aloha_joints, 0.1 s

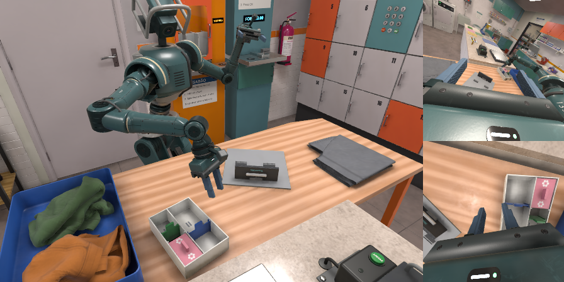R joints 47 86 -49 95 -102 72 27, 448 -537 1002, 29 -11 -95, -30 -95 2, 36. L joints 42 42 16 115 -70 81 -3, 412 238 1337, 41 -91 -7, -89 -41 21, 110. Torso joints 453. Base. Camera 634 -1120 1536, -28 82 -50, 95 31 -2
[0.735, 0.731, 0.284, 2.005, -1.226, 1.422, -0.049, 1.00, 0.824, 1.492, -0.861, 1.652, -1.784, 1.262, 0.474, 0.33, 0.453, 0.000, 0.000, 0.000]

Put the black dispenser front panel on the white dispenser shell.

[0.739, 0.732, 0.283, 2.002, -1.225, 1.422, -0.048, 1.00, 0.948, 1.413, -0.964, 1.715, -1.819, 1.307, 0.496, 0.33, 0.452, 0.000, 0.000, 0.000]
